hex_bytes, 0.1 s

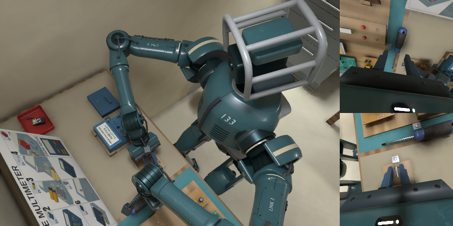R 25 937 335, 38 81 -44, -77 1 -64, 18. L 9 854 195, 0 100 0, -60 0 80, 45. Base. Camera 970, 8 85 52, 100 -10 0

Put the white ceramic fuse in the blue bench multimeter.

7FF7FF805800800800FFB800800800800800800973800800800
